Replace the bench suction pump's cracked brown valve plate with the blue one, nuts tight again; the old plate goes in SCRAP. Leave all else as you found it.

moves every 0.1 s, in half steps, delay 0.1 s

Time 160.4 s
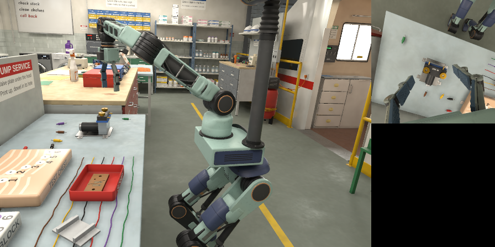C518 R411559558500600500567500425110e466510493

done
